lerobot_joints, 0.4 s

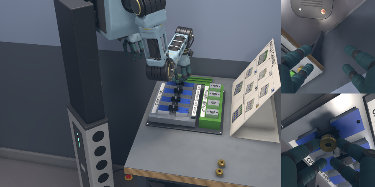R joints 5 4 -36 96 9 -106 110, 337 -68 51, -13 -4 -99, 30 -95 0, 22, tips 18 -19 131, 19 20 131, -19 10 129, -19 -10 128. L joints -15 43 -33 136 24 -97 -35, 242 182 104, 0 0 -100, -8 100 0, 52, tips 19 34 131, 19 -34 131, -19 -34 131, -19 34 131. Torso joints 939. Base. Camera -548 -1219 922, 42 72 -55, 85 -52 -3
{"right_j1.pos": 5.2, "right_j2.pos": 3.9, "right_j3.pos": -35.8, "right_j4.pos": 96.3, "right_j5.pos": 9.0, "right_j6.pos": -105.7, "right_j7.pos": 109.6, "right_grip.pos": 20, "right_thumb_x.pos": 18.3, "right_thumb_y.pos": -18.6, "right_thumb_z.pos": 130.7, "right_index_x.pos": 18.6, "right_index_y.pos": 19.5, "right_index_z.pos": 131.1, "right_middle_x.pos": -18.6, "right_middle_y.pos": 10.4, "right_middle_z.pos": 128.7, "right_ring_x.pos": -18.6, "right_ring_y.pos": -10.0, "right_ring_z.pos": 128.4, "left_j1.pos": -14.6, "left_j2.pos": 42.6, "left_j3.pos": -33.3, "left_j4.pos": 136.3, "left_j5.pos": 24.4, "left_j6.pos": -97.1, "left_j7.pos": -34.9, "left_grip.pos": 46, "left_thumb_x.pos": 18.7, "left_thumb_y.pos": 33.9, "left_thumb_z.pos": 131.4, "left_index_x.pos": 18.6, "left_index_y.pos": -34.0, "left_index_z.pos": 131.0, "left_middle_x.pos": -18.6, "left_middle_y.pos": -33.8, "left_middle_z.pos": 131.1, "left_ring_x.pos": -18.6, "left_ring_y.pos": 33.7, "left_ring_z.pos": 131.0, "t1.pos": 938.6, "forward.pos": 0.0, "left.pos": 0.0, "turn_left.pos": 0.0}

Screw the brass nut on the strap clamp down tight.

{"right_j1.pos": -4.1, "right_j2.pos": -9.0, "right_j3.pos": -22.1, "right_j4.pos": 98.4, "right_j5.pos": -2.7, "right_j6.pos": -101.3, "right_j7.pos": 154.8, "right_grip.pos": 6, "right_thumb_x.pos": 18.5, "right_thumb_y.pos": -13.7, "right_thumb_z.pos": 129.5, "right_index_x.pos": 18.6, "right_index_y.pos": 11.3, "right_index_z.pos": 128.0, "right_middle_x.pos": -18.6, "right_middle_y.pos": 10.3, "right_middle_z.pos": 128.4, "right_ring_x.pos": -18.6, "right_ring_y.pos": -10.3, "right_ring_z.pos": 128.4, "left_j1.pos": -14.6, "left_j2.pos": 42.7, "left_j3.pos": -33.3, "left_j4.pos": 136.4, "left_j5.pos": 24.4, "left_j6.pos": -97.0, "left_j7.pos": -34.9, "left_grip.pos": 46, "left_thumb_x.pos": 18.7, "left_thumb_y.pos": 33.8, "left_thumb_z.pos": 131.4, "left_index_x.pos": 18.6, "left_index_y.pos": -33.8, "left_index_z.pos": 131.0, "left_middle_x.pos": -18.6, "left_middle_y.pos": -34.1, "left_middle_z.pos": 131.2, "left_ring_x.pos": -18.6, "left_ring_y.pos": 34.0, "left_ring_z.pos": 131.0, "t1.pos": 938.6, "forward.pos": 0.0, "left.pos": 0.0, "turn_left.pos": 0.0}
